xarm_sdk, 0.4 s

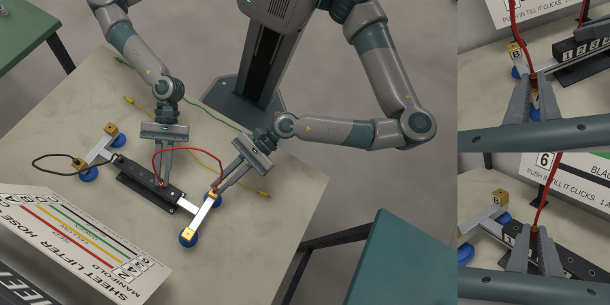R 806 48 127, 78 42 -47, 48 -88 0, 12. L 735 191 125, 84 -28 -47, -32 -95 -1, 13. Base. Camera 962 257 949, -38 -11 -92, -51 85 11
right.set_servo_cartesian([806.4, 47.7, 127.0, 179.5, -61.9, 28.8])
right.set_gripper_position(83)
left.set_servo_cartesian([734.7, 190.6, 124.8, -178.4, -62.0, -19.9])
left.set_gripper_position(84)
base.move(0.0, 0.0, 0.0)

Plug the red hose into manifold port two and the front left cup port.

right.set_servo_cartesian([807.5, 47.7, 125.2, 179.5, -61.2, 28.8])
right.set_gripper_position(0)
left.set_servo_cartesian([735.2, 190.7, 120.7, -179.3, -61.0, -19.1])
left.set_gripper_position(3)
base.move(0.0, -0.1, 0.0)
